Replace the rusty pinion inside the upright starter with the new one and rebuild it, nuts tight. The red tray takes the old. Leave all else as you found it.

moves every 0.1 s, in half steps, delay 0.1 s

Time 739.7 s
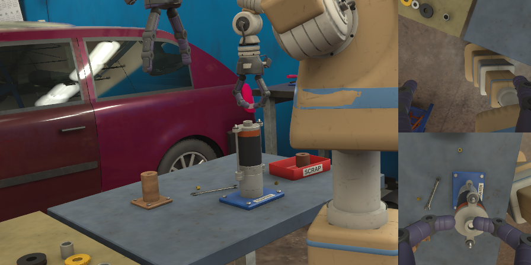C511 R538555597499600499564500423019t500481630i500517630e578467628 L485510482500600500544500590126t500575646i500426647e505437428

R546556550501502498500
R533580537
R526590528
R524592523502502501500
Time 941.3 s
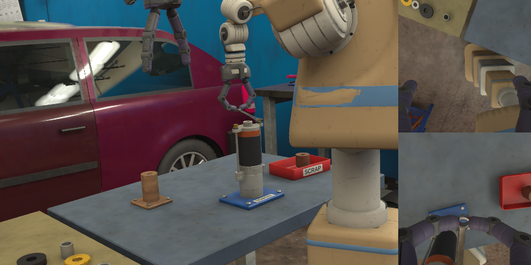C511 R528559624500600500593500537010t500485630i500512630e578472630 L485510481500600500544500590126t500575646i500426647e504437427

R514496503500506500500
R512498502500506500500
R512498502500506500500
R512498502500506500500
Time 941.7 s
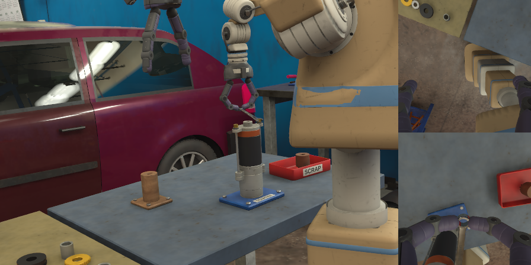C511 R530559624500600500595500532010t500485630i500512630e580472631 L485510481500600500544500590126t500575646i500426647e504437427

R512498502500506500500
R512498502500506500500
R512496502500506500500
R514496503500506500500
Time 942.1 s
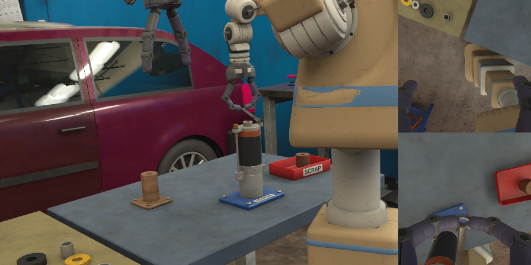C511 R531559625500600500596500527010t500485630i500512630e582472632 L485510481500600500544500590126t500575646i500426647e504437427

R514498503500508500500
R512498502500508500500
R512498502500506500500
R512496502500506500500
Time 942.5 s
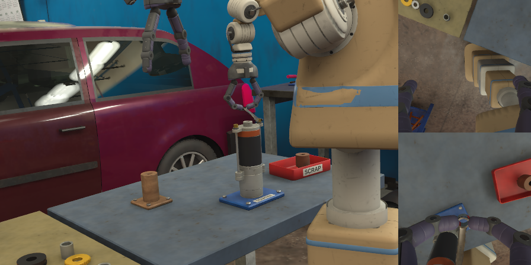C511 R533559625500600500598500522010t500485630i500512630e583473633 L485510481500600500544500590126t500575646i500426647e504437427

R512496502500506500500
R512498502499506502500
R515498501499506502500
R515496501500506500500
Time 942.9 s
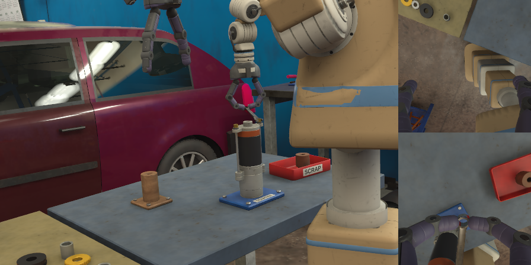C511 R535559625500600500599500517010t500485630i500512630e586473634 L485510481500600500544500590126t500575646i500426647e504437427

R513496500500506500500
R513498500500506500500
R513498500500506500500
R513498500500506500500e504494499
